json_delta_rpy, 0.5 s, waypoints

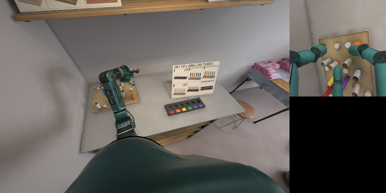R 623 -89 253, 34 -36 -87, -60 63 -49, 45, tips 0 -31 152, 27 15 152, -27 15 152. Base. Head -18 53. Camera 100 -23 750, 56 -19 -80, -32 -95 0

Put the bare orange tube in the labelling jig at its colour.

{"arm": {"position": {"x": 3.7, "y": -1.4, "z": -122.8}, "rotation": {"roll": -0.6, "pitch": -0.3, "yaw": 0.0}, "thumb": {"thumb_x": 0.0, "thumb_y": 0.0, "thumb_z": 0.1}, "index": {"index_x": 0.1, "index_y": 0.4, "index_z": 0.1}, "middle": {"middle_x": -0.1, "middle_y": 0.4, "middle_z": 0.1}}}
